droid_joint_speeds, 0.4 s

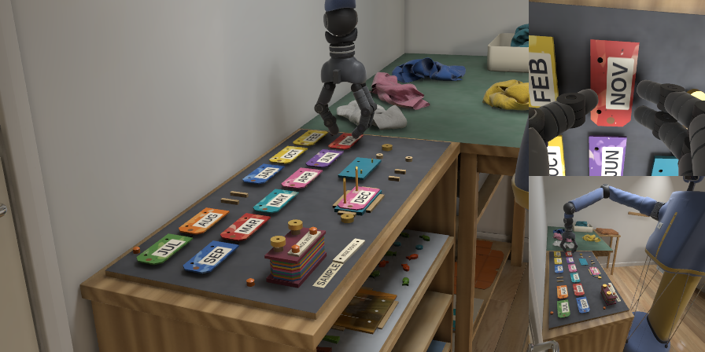R joints 105 46 -125 96 -66 9 -53, 784 -382 58, -3 0 -100, -98 -21 3, 40, tips 0 -32 177, 15 30 178, -15 30 178. Torso joints 704. Base. Camera -189 1099 617, 60 -72 -36, -78 -62 -6

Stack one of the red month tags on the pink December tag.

[0.00, 0.00, 0.00, -0.02, 0.00, 0.00, -0.02, 0.74, 0.000, 0.000, 0.000, 0.000, 0.000, 0.000, 0.000, 0.000, 0.000, 0.000, 0.000, 0.000, 0.000]
